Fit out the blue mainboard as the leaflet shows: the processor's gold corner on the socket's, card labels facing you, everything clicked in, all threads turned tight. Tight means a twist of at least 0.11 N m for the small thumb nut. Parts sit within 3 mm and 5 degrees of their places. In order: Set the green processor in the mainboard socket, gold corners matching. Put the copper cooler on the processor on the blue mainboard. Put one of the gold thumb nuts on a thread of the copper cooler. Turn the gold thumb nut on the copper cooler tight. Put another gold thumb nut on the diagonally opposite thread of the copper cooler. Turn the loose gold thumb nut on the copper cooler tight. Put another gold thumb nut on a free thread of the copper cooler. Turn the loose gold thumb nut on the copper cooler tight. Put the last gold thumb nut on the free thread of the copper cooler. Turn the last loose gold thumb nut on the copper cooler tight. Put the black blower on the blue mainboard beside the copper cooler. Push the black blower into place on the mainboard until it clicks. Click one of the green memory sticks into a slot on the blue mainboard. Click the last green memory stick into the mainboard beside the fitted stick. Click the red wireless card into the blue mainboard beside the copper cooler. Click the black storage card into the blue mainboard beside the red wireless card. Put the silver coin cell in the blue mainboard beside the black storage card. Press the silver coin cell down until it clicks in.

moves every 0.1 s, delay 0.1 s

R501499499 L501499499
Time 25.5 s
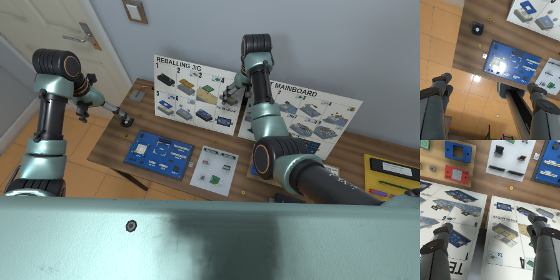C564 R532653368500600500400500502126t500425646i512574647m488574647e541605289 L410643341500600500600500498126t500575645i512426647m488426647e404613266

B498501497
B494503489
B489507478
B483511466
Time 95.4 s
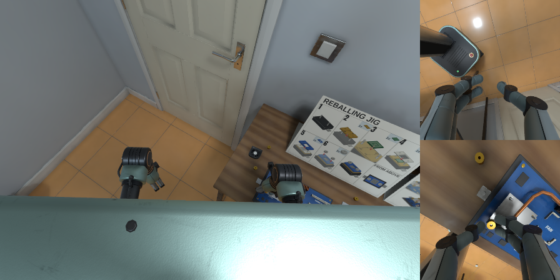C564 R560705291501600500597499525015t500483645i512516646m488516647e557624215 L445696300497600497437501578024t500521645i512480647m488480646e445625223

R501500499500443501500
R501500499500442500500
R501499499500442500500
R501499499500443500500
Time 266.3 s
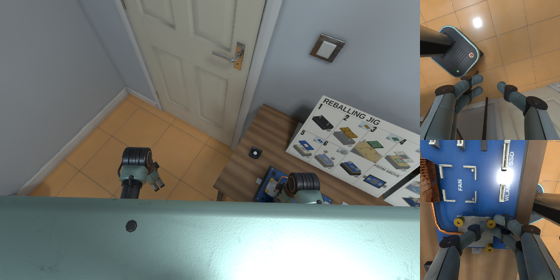C564 R572705285500600500456500410007t500487646i512515647m488507647e571621210 L445696300497600497437501578024t500521645i512480647m488480646e445625223

Rt500516493i500487495m500491495
Rt500513494i500489496m500493497
R500500499500510500500t500513493i500487495m500497498
R500500499500533500500t500514493m500497498
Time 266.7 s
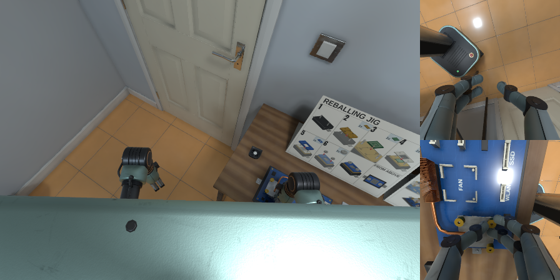C564 R572705285500600500456500410000t500490645i512514647m488500643e571621210 L445696300497600497437501578024t500521645i512480647m488480646e445625223

R500499499500551500500t500515493i500485494m500496498
R500499499500557500500
R500499499500558500500
R499499499501559500500
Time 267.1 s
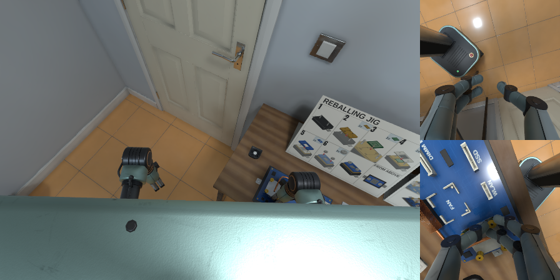C564 R572705285501600499412500453000t500490645i512514647m488499643e571621210 L445696300497600497437501578024t500521645i512480647m488480646e445625223

R499499499501558500500
R499499499500559500500
R499499499500559500500
R498499500501558500500
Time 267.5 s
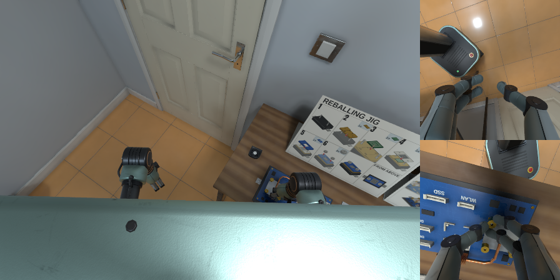C564 R573705285501600499407501537000t500490645i512513646m488499643e572621210 L445696300497600497437501578024t500521645i512480647m488480646e445625224

R498499501501559500500
R499499501501559500500
R499499502501560500500
R500499502501560500500
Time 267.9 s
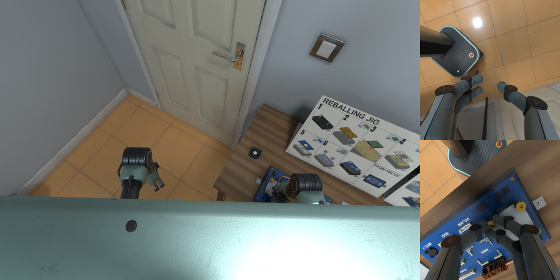C564 R573706284500600499466501594000t500490645i512512646m488498642e573621210 L445696300497600497437501578024t500521645i512480647m488480646e445625224

R500499502501558500500
R500499502501558500500
R501499502501558499500
R501499502500559499500
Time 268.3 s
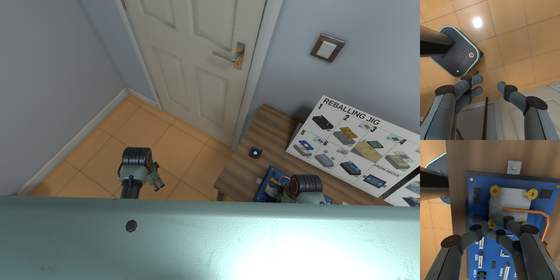C564 R573706284499600499550501587000t500490645i512512646m488498642e573621209 L445696300497600497437501578024t500521645i512480647m488480646e445625224

R501499501500559500500
R501499501501558500500
R502499501501558499500
R502499500500559499500
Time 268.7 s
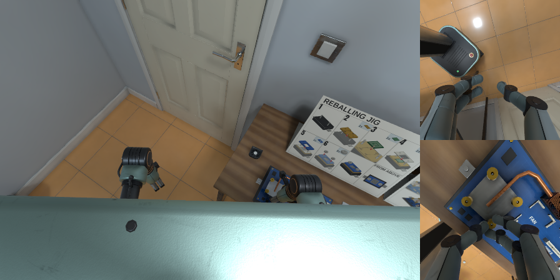C564 R572705283499600500598501519000t500490645i512512646m488497642e573621209 L445697300498600497437501578024t500521645i512480647m488480646e445625223

R501499500500560499500
R501500499500559500500
R501499499500559500500
R501500499500559500500
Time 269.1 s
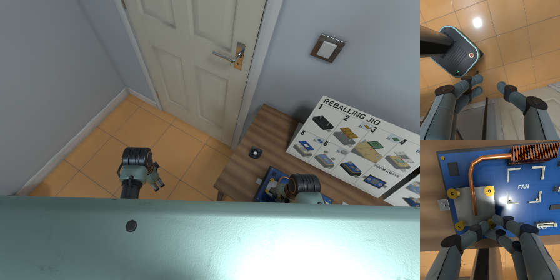C564 R572705284500600500578501438000t500490645i512512646m488497642e572621208 L445697300497600497437501578024t500521645i512480647m488480646e445625223

R500500497499547500500
R500500496499526500500
hold
R499500496500502499500
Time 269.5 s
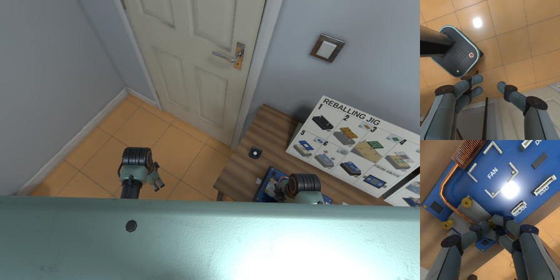C564 R571705285499600500525501403000t500490645i512512646m488497641e571621209 L445696300497600497437501578024t500521645i512480647m488480646e445625223

hold
hold
Rt500509496i500493497
R500499496t500501500i500499500m500501500
R500497496t500499500i500501500m500502500
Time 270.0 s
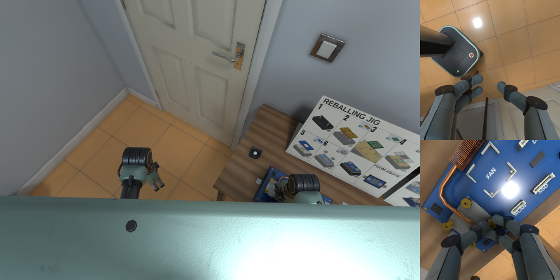C564 R571705285500600501524501403000t500489645i512512646m488497641e571621209 L445696300497600497437501578024t500521645i512480647m488480646e445625223

R500495496499499500500t500498500i500503500m500503501
R500493497500493500500t500498499i500504500m500504501
R500493498500484500500t500495499i500506500m500512502
R500496499500470500500t500494499i500503500m500514503
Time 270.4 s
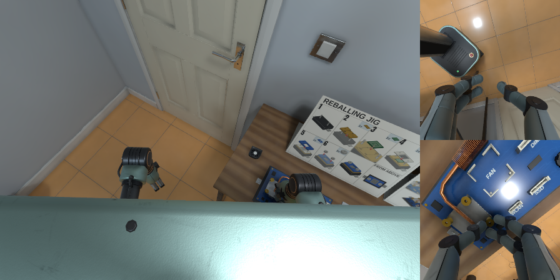C564 R572703284500600500531500405005t500485646i512515647m488500642e572621208 L445696300497600497437501578024t500521645i512480647m488480646e445625223

R500499500500458500500t500496500m500514504
R500500500500453500500m500509503
R501501500500450500500m500506502
R501501500500450500500
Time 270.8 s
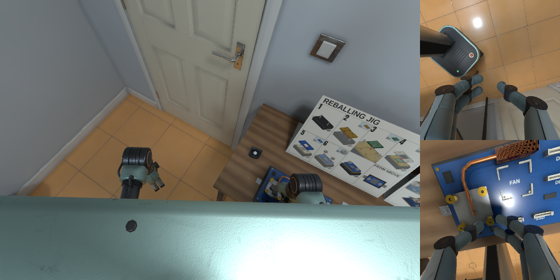C564 R572703284500600500580500441019t500480645i512518647m488515646e572620208 L445696300497600497437501578024t500521645i512480647m488480646e445625223

R500500500500450500500
R500500499500451500500
R500501499500451500500m500501500
R501502499500454500500
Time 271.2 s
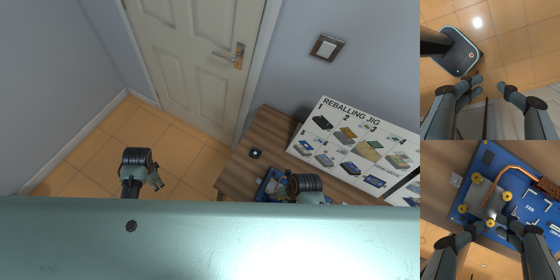C564 R572703284500600500599500511020t500480645i512518647m488517647e572621208 L445696300497600497437501578024t500521645i512480647m488480646e445625223

R501502499500461500500
R500503499500476500500
R500504499500490500500
R500502500500497500500
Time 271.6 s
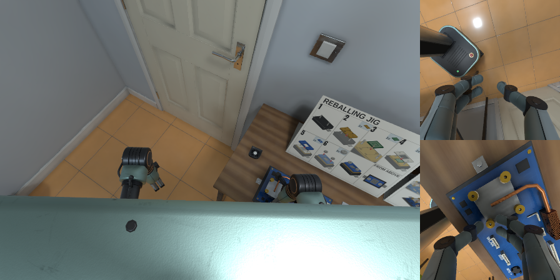C564 R572705284500600500584500554020t500480645i512518647m488518647e572621209 L445696300497600497437501578024t500521645i512480647m488480646e445625223

Rt500504500i500496500m500496500
Rt500505500i500495500m500495500
Rt500505500i500495500m500495500
Rt500505500i500495500m500495500
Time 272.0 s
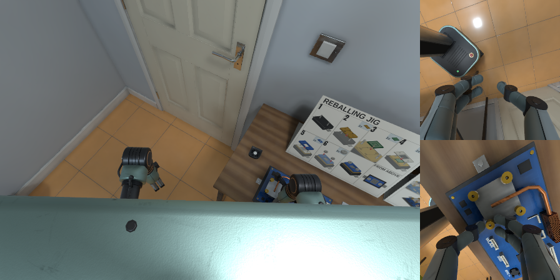C564 R572705284500600500583500556013t500484646i512514647m488514647e572621209 L445696300497600497437501578024t500521645i512480647m488480646e445625223

Rt500500499i500495500m500495500
Rt500499500i500495500m500495500
Ri500500499m500495500
Rm500495500
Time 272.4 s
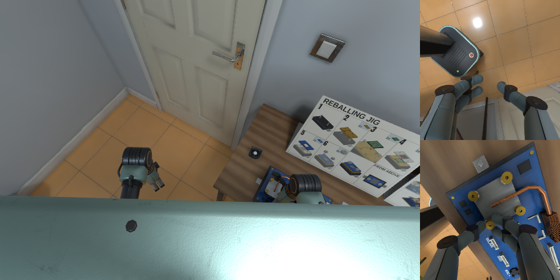C564 R572705284500600500583500556009t500484646i512511647m488509647e572621209 L445696300497600497437501578024t500521645i512480647m488480646e445625223

R499500499t500504499i500496499m500498499
Rt500510496i500491498m500495497
R499499499500503500500t500508497i500492498
R500499499500519500500t500509496i500491497m500495497
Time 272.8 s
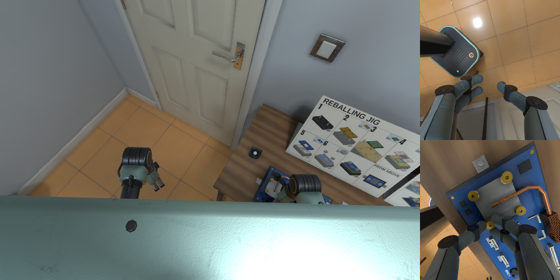C564 R572705284500600500583500555005t500486645i512510647m488506646e572621209 L445696300497600497437501578024t500521645i512480647m488480646e445625223

R500500499500537500500t500510496i500490496m500494498
R500500499500546500500m500494498
R500499499500547500500
R500499499500547500500t500511495i500491496m500493497
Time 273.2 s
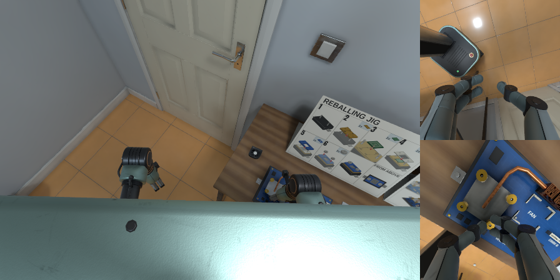C564 R572705284500600500600500505004t500486645i512508646m488506646e572621209 L445696300497600497437501578024t500521645i512480647m488480646e445625223

R499499499500544500500t500512495m500492496
R500499499500528500500t500514494i500490496m500491496
R500499498500510500500t500515493i500490496m500489495
Rt500516492i500490495
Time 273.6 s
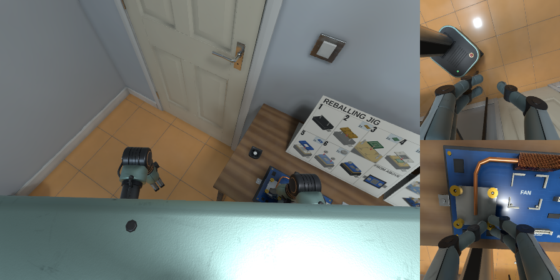C564 R572705284500600500590500456002t500487645i512505645m488507646e572621209 L445696300497600497437501578024t500521645i512480647m488480646e445625223

Ri500491496m500487495
Rt500512495i500494497m500490496
R500499497500499500500t500504499i500498499m500497499
R500498497t500499500i500501500m500501500
R499496497t500498500i500502500m500502500
R499493497t500497500i500503500m500503500
